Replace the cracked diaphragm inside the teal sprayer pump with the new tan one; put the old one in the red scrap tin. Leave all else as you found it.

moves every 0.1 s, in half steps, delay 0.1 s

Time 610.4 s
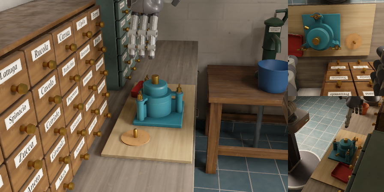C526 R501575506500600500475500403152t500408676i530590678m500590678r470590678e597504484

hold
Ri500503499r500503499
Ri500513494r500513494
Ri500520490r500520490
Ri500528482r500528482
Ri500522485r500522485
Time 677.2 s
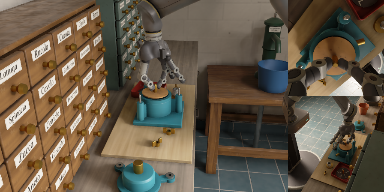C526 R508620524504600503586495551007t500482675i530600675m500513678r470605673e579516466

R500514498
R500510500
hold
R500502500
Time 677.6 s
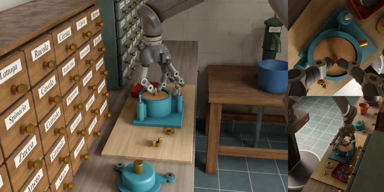C526 R508623524504600503586495551007t500482675i530600675m500513678r470605672e578517466

hold
hold
Rt500513495m500479491r500502498
R502500500t500504498m500493497r500501499
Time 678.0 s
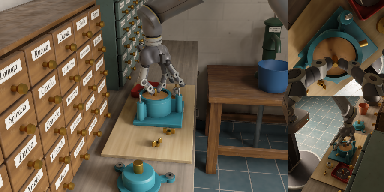C526 R508623524504600503586495551007t500482675i530600675m500513678r470605672e578517466

Rt500499500m500501500r500501500
R500500500t500498500m500502500
R500494500t500497500m500503500
R500486500t500496500m500503500
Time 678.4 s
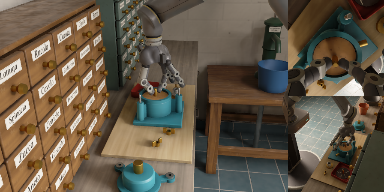C526 R508623524504600504586495551013t500479675i530600675m500515678r470604673e578517466

R500478500t500487500i500512493m500515500r500510493
R502472502t500485500i500514491m500517500r500513491
R506464510t500489500i500513491r500513491
R516462522498500500500i500513489r500511491
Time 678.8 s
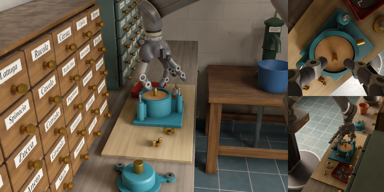C526 R508616524504600504586495551040t500467676i530610669m500530678r470616665e581515466

R530476548498500502500i500514488m500503500r500507494
R542496569
R550514579498500502500r500505496
R550526579i500509492r500505496
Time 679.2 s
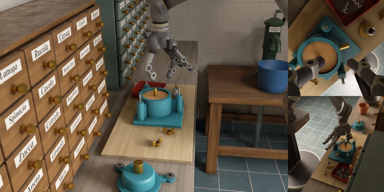C526 R517615538502600502586497551045t500465675i530618662m500533678r470620661e583512473

R548536578498500502500r500505496
R547544576i500505496
R542550569500502502500i500504496
R538554560500500502500i500502498
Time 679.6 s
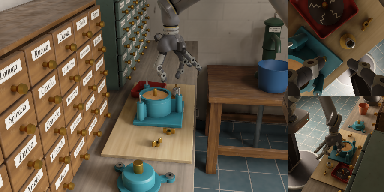C526 R527624554501600500586499551045t500465675i530624658m500533678r470624657e580515482

R528548541500500502500
R517540524
R507522508502500502500
R502506500
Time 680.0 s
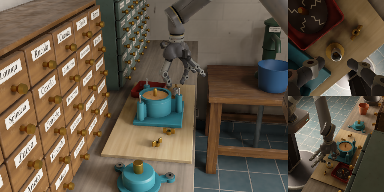C526 R531633561501600500586500551045t500465675i530625657m500533678r470625657e578517487

hold
hold
R498520500e486512497
R500538500
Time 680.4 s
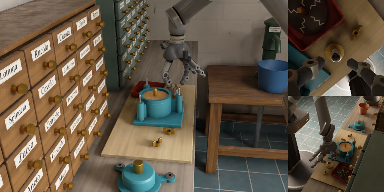C526 R531635561500600500586500551045t500465675i530625657m500533678r470625657e577518487

R500542500
R500534500
R500524500
R500514500
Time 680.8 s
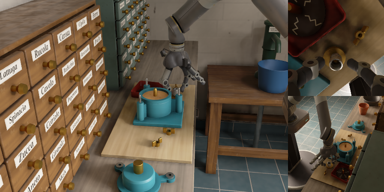C526 R531642561500600500586500551045t500465675i530625657m500533678r470625657e574521488

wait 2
R500500500
hold
Rt500503500m500496500
Rt500511500m500488500
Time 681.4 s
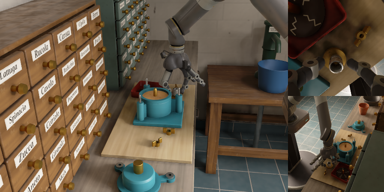C526 R531643561500600500586500551045t500465675i530625657m500533678r470625657e573521488

R500502500t500505499i500498502m500491498r500498502
Rt500501500i500499500m500498500r500500499
Rt500504500m500496500
Rt500503501i500501499m500502501
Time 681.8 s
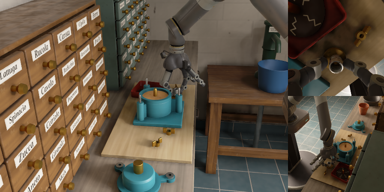C526 R531643561500600500586500551030t500471675i530624658m500525677r470624657e573522488

Rr500503498
Rt500504500
Rt500508497i500496503m500485495r500502498
R500498500t500517494i500493506m500471489r500496504
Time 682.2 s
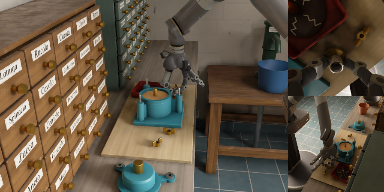C526 R531643561500600500586500551028t500474676i530625657m500526678r470623658e573521488

R500492500t500522491i500493506m500464484r500493506
R500482500t500521492i500492506m500466485r500492506
R500472500t500520492i500492506m500467486r500492506
R497458495t500519493i500492506m500469487r500492506
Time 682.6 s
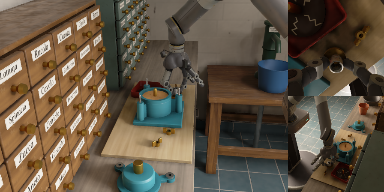C526 R531642561500600500586500551027t500474676i530617663m500524678r470617663e574521488

R492442488t500518493i500492505m500470487r500492505
R482428471t500517493i500492505m500472488r500492505
R471420455t500516494i500492505m500473489r500492505
R460426438t500515494i500492505m500474489r500492505
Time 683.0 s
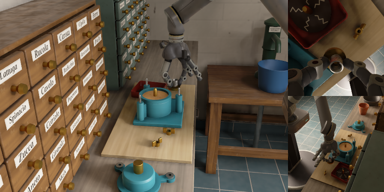C526 R529630558500600500586500551027t500474676i530607670m500524678r470607670e579516484

R455436426i500492504m500475490r500493504
R450448421t500514495i500494503
R446456418
R449472417i500496502m500476490r500498501
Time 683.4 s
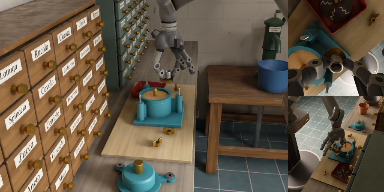C526 R519615542500600501586500551027t500474676i530598675m500524678r470600675e584512475

R452486422
R464506443r500498501
R477518466
R491514486
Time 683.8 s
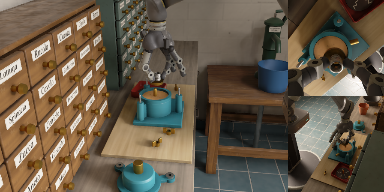C526 R509612526500600501586500551027t500474676i530595676m500524678r470598675e584512468

R499504496
hold
hold
R500506502
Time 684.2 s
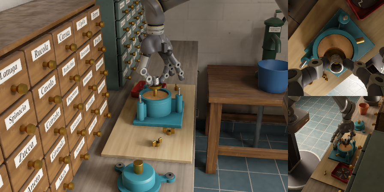C526 R508614524500600500586500551027t500474676i530595676m500524678r470597676e583513467

R500512502
R502512500
R502512500
R500514500
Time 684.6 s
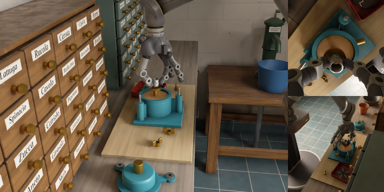C526 R508617524500600500586500551027t500474676i530595676m500524678r470597676e582514467

R500516500
R500518500
R500520500
R500518500
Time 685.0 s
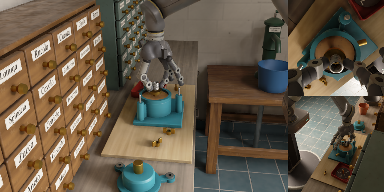C526 R508620524500600500586500551027t500474676i530595676m500524678r470597676e581515467

R500514500
R502506500
hold
hold
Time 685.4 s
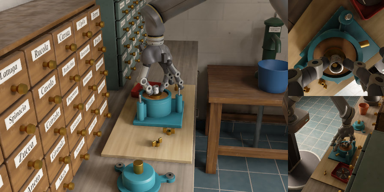C526 R508623524500600500586500551027t500474676i530595676m500524678r470597676e579516467

hold
R500500500t500511496i500503498m500480492r500502499
R500502500t500499499i500514492m500495497r500513492
Rt500485500i500524486m500513500r500517490
Rt500481500i500521487m500520500r500522485
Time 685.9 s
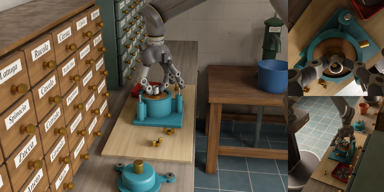C526 R508624524500600500586500551027t500473675i530602673m500523677r470603672e579516467

R500494500t500479500i500516489m500522501
R500484500t500487500i500509492m500512500r500511491
R500470500t500495500m500504500
R499462496
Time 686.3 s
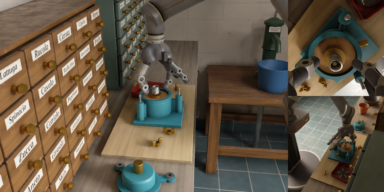C526 R508620524500600500586500551067t500453676i530623658m500544678r470623658e581515467

R497462479500504498500t500501500
R493468457500508498500r500501499
R487478430500512500500
R483484408500516500500
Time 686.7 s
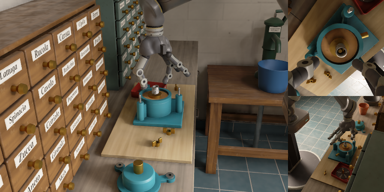C526 R507613517500600500588500547067t500454676i530624657m500544678r470624657e583513465

R484490398500516498500
R484496398500516498500
R483502400500516500500
R482502398498516500500
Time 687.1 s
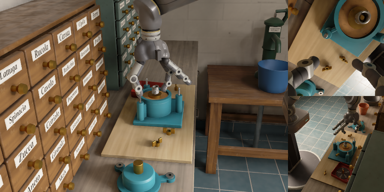C526 R502612492501600501594499534067t500454676i530624657m500544678r470625657e588513453

R482504398498516498500
R483508400500516498500
R483510400500516500500e503520449
R483510400500516500500e501524449
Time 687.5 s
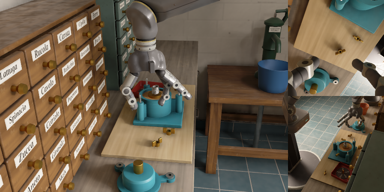C526 R499613469502600501598498521067t500454676i530624657m500544678r470625657e589517442

R481512400498514500500e498526452
R483516400498514500500e497528456
R483520400500516500500
R483522402500516500500
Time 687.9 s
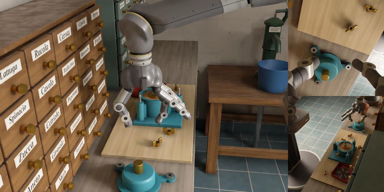C526 R495617447502600501600498509067t500454676i530624657m500544678r470625657e588523431

R484530404498516500500
R486536415498514500500
R489538438500512500500
R494536464500508500500
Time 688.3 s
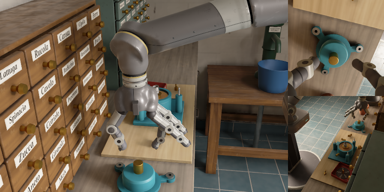C526 R492623429503600501600497499067t500454676i530624657m500544678r470625657e586530424

R497522485498504502500
hold
hold
hold
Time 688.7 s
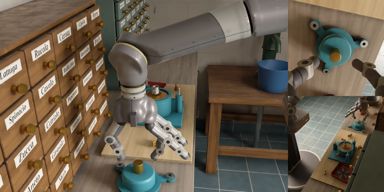C526 R491627426503600500600497496067t500454676i530624657m500544678r470625657e585534422

hold
R500518500t500508500m500492500
R500534500t500512500m500488500
R500536500t500512500m500488500
R500530502t500512500m500488500
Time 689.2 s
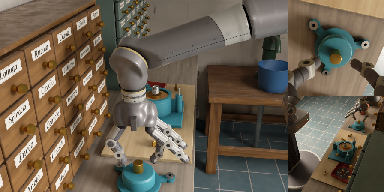C526 R491631426503600500600497496056t500459676i530624657m500538678r470625657e584535421

R502520502t500512500m500488500
R500512500t500512500m500488500
R500506498t500504500m500499500
Rt500507498i500498502m500490497r500497502
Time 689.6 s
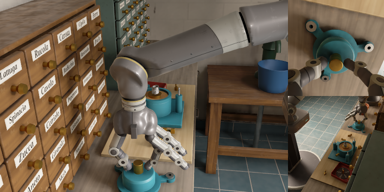C526 R491636426503600500600497496028t500472676i530624657m500524678r470625657e583537420

Rt500514495i500495505m500477491r500493506
Rt500523491i500493506m500464483r500493506
R500494500t500523490i500492506m500464482r500492506
R500488502t500524490i500492506m500464482r500492506
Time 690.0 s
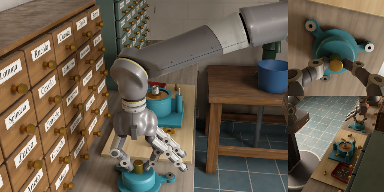C526 R491636426503600500600497496021t500476675i530621661m500521677r470620661e583537420

R500478502i500492506r500492506
R502468502i500492505r500492505
R501458504500502500500i500492505r500492505
R501444513500504500500i500492505m500465483r500492505
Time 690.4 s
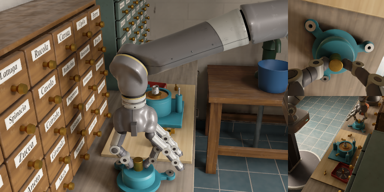C526 R491632426503600500600497496021t500476675i530609669m500520677r470609669e585535421

R505432532500506500500i500492505r500492505
R509428551500508500500i500492505r500492504
R513430570500508500500
R514434583500510500500t500522491m500466483r500496502
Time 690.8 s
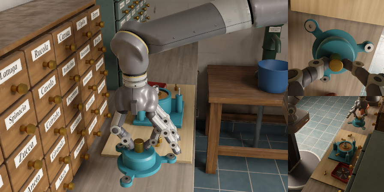C526 R493618435502600500600498491021t500476675i530600674m500520677r470599674e588527427

R517442592500510498500i500499500r500496502
R517450598500510498500
R517456600500510500500
R517460600500510500500i500498501m500467484
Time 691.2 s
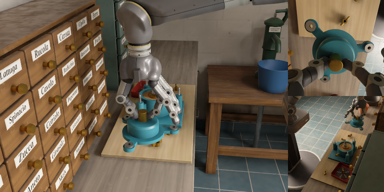C526 R496607456502600499599498483021t500476675i530598675m500520677r470595676e590519436

R518464602502510498500
R518470604502510498500
R518474604500508500500
R518474604500508500500
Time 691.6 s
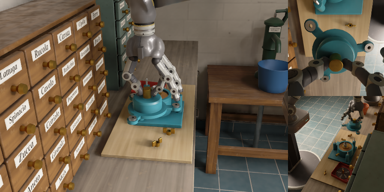C526 R499601476503600499597497476021t500476675i530596676m500520677r470595676e589516442

R518478604502510500500
R518484604502510500500
R518490604500510500500
R518496604500510500500
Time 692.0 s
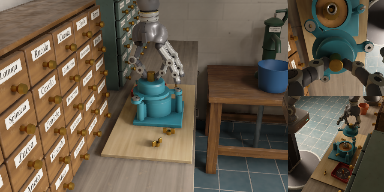C526 R503597499502600499595498470021t500476675i530596676m500520677r470595677e587514451

R517504592502508500500
R514512575502508500500
R510518549
R504522528500504500500
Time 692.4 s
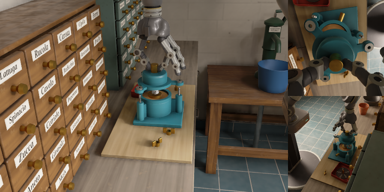C526 R507599520502600499593497463021t500476675i530596676m500520677r470595677e582515459

R502512511
hold
R502494500502500500500
hold
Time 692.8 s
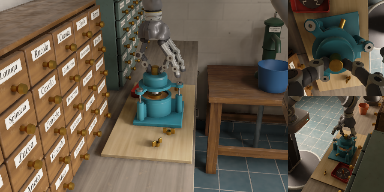C526 R507602523502600499592497461021t500476675i530596676m500520677r470595677e580517461

hold
R500502500
R500508500500498498500
R500510498
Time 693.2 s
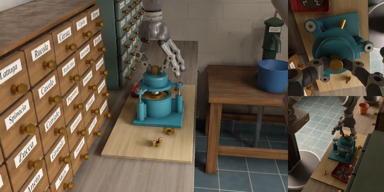C526 R507603523502600499592498461021t500476675i530596676m500520677r470595677e580517460

R500508498
R502506500
R502506500
R500508500
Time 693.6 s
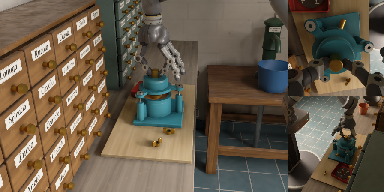C526 R507606523503600499592497462021t500476675i530596676m500520677r470595677e578518460

R500508500
R500510500
R502514500
R502512500
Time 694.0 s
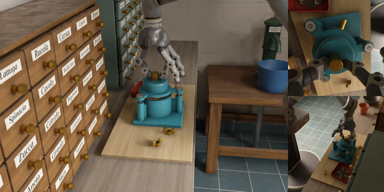C526 R507609523503600499592497462021t500476675i530596676m500520677r470595677e577519460

R500508500
hold
hold
hold
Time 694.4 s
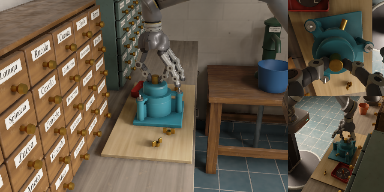C526 R507611523503600499592497462021t500476675i530596676m500520677r470595677e577520460

hold
R500500498t500516494i500499500m500474489
R502502498t500506498i500499500m500491497
Rt500499500i500501500m500501500
Rt500498500i500501500m500502500
